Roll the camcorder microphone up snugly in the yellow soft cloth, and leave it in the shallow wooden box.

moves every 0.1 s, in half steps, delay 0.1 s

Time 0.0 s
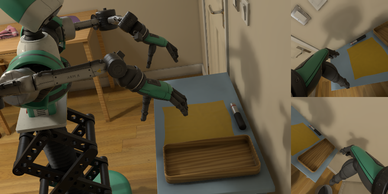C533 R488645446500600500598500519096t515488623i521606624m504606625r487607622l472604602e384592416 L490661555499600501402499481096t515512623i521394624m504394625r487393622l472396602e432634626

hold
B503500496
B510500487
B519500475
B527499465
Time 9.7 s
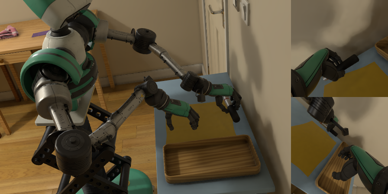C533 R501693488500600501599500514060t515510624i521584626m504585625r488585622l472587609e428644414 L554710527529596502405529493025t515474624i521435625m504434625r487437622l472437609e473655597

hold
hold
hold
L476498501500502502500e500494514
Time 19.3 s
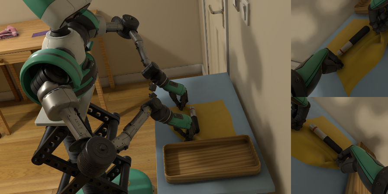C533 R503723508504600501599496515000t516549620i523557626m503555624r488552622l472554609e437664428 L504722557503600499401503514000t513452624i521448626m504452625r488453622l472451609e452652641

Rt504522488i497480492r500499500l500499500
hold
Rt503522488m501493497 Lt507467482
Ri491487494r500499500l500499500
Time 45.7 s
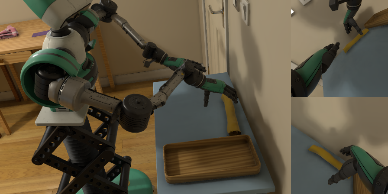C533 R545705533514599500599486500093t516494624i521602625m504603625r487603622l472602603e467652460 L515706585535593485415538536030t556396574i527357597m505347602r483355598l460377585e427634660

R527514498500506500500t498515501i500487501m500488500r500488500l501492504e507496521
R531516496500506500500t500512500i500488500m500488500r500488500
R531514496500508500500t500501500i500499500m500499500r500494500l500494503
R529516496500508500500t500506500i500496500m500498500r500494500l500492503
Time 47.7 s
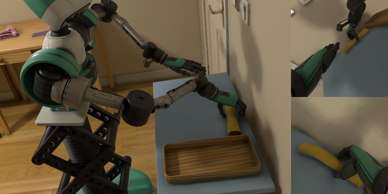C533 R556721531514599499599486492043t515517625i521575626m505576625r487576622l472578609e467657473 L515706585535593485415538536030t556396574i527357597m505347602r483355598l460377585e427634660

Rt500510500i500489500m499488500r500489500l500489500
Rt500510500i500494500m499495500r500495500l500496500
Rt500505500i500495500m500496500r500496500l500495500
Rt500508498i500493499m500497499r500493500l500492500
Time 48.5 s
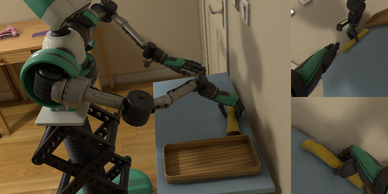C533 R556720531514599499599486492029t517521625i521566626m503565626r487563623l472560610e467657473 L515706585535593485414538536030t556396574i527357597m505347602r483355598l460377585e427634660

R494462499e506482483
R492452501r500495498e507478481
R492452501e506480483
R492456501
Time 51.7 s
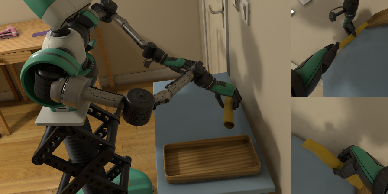C533 R553709531514599499599486491029t517521625i521566626m503564626r487562622l472560610e469652468 L515706585535593485415538536030t556396574i527357597m505347602r483355598l460377585e427634660

hold
hold
hold
hold
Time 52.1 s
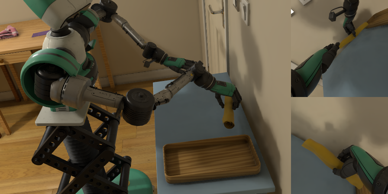C533 R553709531514599499599486491029t517521625i521566626m503564626r487562622l472560610e469652468 L515706585535593485415538536030t556396574i527357597m505347602r483355598l460377585e427634660

R482480496
R469466492500498500500
R466466481500486500500
R472480472498472502500
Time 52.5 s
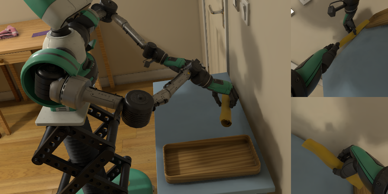C533 R548704529514599500599486497029t517521625i521566626m503564626r487562622l472560610e468651462 L515706585535593485415538536030t556396574i527357597m505347602r483355598l460377585e427634660

R477492463498464502500
R480496457498462502500e477484432
R480500455500462502500e477480434
R482498455500462502500
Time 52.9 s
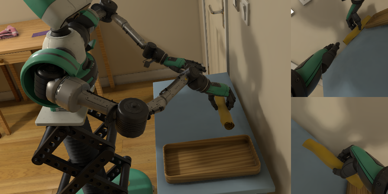C533 R545703522513599501597487520029t518521625i521566626m503564626r487562622l472560610e463648448 L515706585535593485415538536030t556396574i527357597m505347602r483355598l460377585e427634660

R480502455497462504500
R482498455498462502500
R482498455498462502500
R482500455499462504500
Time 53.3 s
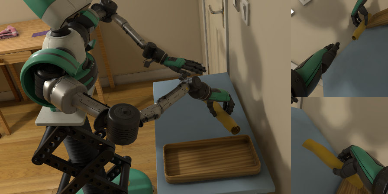C533 R541703513511599503588489545029t518521625i521566626m503564626r487562622l472560610e458644437 L515706585535593485415538536030t556396574i527357597m505347602r483355598l460377585e427634660

R482498455499462504500
R484498455498464502500
R482500455498464502500
R482502455497462504500
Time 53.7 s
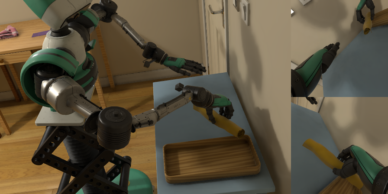C533 R537703504508600504574491567029t518521625i521566626m504564626r487562622l472560610e453641431 L515706585535593485415538536030t556396574i527357597m505347602r483355598l460377585e427634660

R484500455497462504500
R484500455498462502500
R482500455498462502500
R480500455498462502500
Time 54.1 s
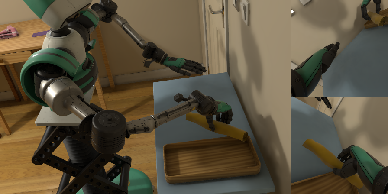C533 R533704495506600505553493584028t518521625i521566626m504564626r487562622l472560610e450642428 L515706585535593485415538536030t556396574i527357597m505347602r483355598l460377585e427634660

R482500455497462504500
R482502455497462504500t499522495
R482502457497462504500
R482502457498462502500
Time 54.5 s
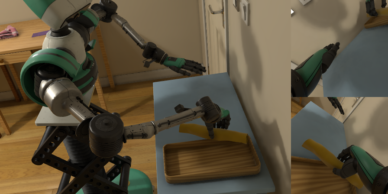C533 R529704486502600505529494595029t518521625i521566626m504564626r487562622l472560610e449644427 L515706585535593485415538536030t556396574i527357597m505347602r483355598l460377585e427634660

R482498457498462502500i500488497e507496505
R483498459498462502500t499521495e509494507
R486500466497468504500m501495498l500499500e513494510
R489500474497478504500t499520495i500489497
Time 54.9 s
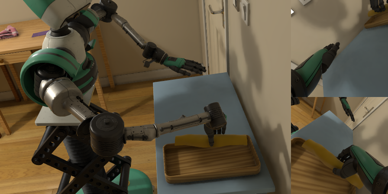C533 R526704478500600505504495600029t518521625i521566626m504564626r487562622l472560610e450643428 L515706585535593485415538536030t556396574i527357597m505347602r483355598l460377585e427634660

R494500487498488502500m500496498
hold
R498500500
hold
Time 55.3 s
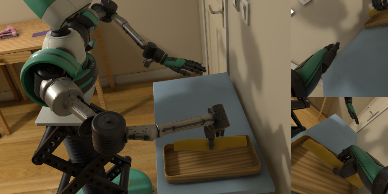C533 R525704476500600504499496600029t518521625i521566626m504564625r487562622l472559610e450643428 L515706585535593485415538536030t556396574i527357597m505347602r483355598l460377585e427634660

Rt499521495i499488497m501495499
R500498500
hold
Rm500495498
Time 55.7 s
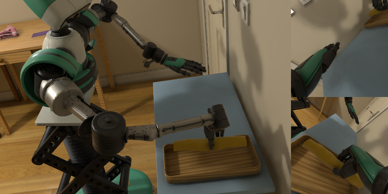C533 R525704476500600504499496600029t518521625i521566626m504564626r487562622l472559610e450643428 L515706585535593485415538536030t556396574i527357597m505347602r483355598l460377585e427634660

R500502500t499519496i500489497m500496498
R498518500t498518496
R496536497i500490497r500497499
R494548497
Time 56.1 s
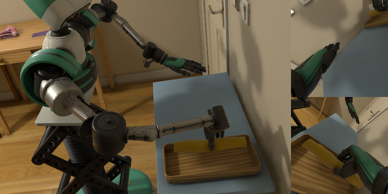C533 R525709476499600504499496600029t517521625i521566626m504564625r487562622l472559610e450644429 L515706585535593485415538536030t556396574i527357597m505347602r483355598l460377585e427634660

R495550495
R495542491t499520496i500489497r501496499
R498532486t499521495m500495498
R498526482
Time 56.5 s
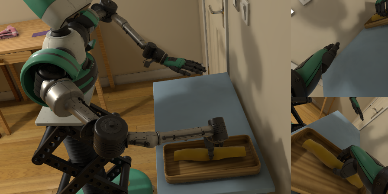C533 R524716474499600504499496600029t517521625i521566626m504564625r487562623l472559610e450648430 L515706585535593485415538536030t556396574i527357597m505347602r483355598l460377585e427634660

R499522480t499520495
R500514488t498514497i500495498m500501499r500502499l500506501
Rt498501499i500507499m500511500r500509500l499515501
R498502498t498491499i500515499m500515500r500514499l500519500
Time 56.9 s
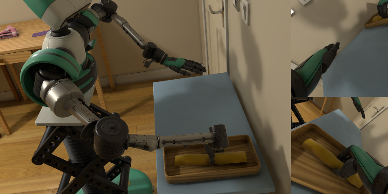C533 R524719472500600504499496600031t516522625i521568626m504568625r487566622l472566611e450649431 L515706585535593485415538536030t556396574i527357597m505347602r483355598l460377585e427634660

Rt499488500i500515500m500515500r500512499
Rr500511499l501511499
Rt500496500i500503500m500503500r500507500l501507499
hold
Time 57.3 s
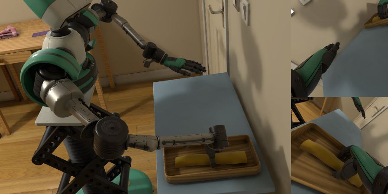C533 R524720472500600504499496600056t515511625i521583626m504582625r487581621l472583610e450649431 L515706585535593485415538536030t556396574i527357597m505347602r483355598l460377585e427634660

Rr500502500
hold
hold
hold
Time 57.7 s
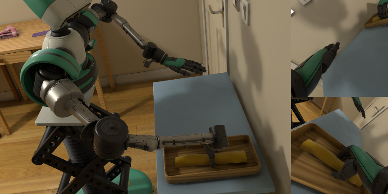C533 R524720472500600504499496600056t515511624i521582625m504582625r487583621l473585609e450649431 L515706585535593485415538536030t556396574i527357597m505347602r483355598l460377585e427634660

hold
hold
hold
hold
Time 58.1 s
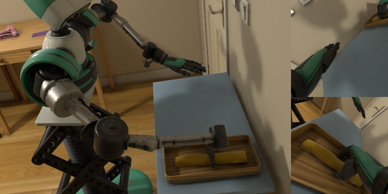C533 R524720472500600504499496600056t515511624i521582625m504582625r487583621l473585609e450649431 L515706585535593485415538536030t556396574i527357597m505347602r483355598l460377585e427634660

R500476500
R500450500
R498428500e493466479
R492424501
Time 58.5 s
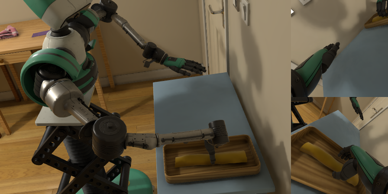C533 R524711472500600504499496600056t515511624i521582625m504582625r487583621l473585609e449646428 L515706585535593485415538536030t556396574i527357597m505347602r483355598l460377585e427634660

R476420501
R453420502
R439418500
R434422499
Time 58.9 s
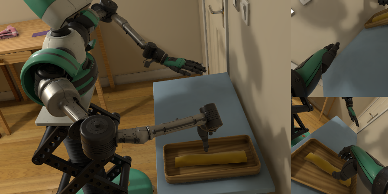C533 R516695472500600503499497600056t515511624i521582625m504582625r487583621l473585609e441639420 L515706585535593485415538536030t556396574i527357597m505347602r483355598l460377585e427634660

R443434500
R458450500
R478472501
R490490501
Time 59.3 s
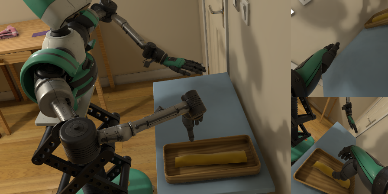C533 R507685472500600503499497600056t515511624i521582625m504582625r487583621l473585609e434635415 L515706585535593485415538536030t556396574i527357597m505347602r483355598l460377585e427634660

R498500500
hold
hold
hold
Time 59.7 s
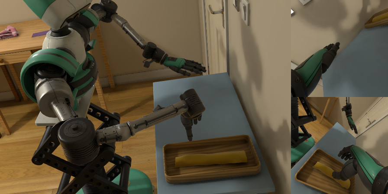C533 R506685472500600504499496600056t515511624i521582625m504582625r487583621l473585609e434635415 L515706585535593485415538536030t556396574i527357597m505347602r483355598l460377585e427634660

hold
hold
hold
hold
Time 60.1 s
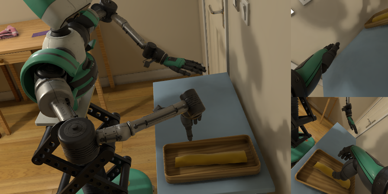C533 R506685472499600504499496600056t515511624i521582625m504582625r487583621l473585609e434635415 L515706585535593485415538536030t556396574i527357597m505347602r483355598l460377585e427634660

hold
hold
hold
hold
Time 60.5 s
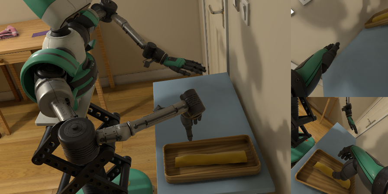C533 R506685472499600504499496600056t515511624i521582625m504582625r487583621l473585609e434635415 L515706585535593485415538536030t556396574i527357597m505347602r483355598l460377585e427634660

hold
hold
hold
hold
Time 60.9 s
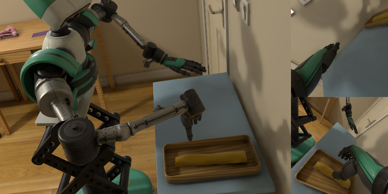C533 R506685472499600504499496600056t515511624i521582625m504582625r487583621l473585609e434635415 L515706585535593485415538536030t556396574i527357597m505347602r483355598l460377585e427634660

done
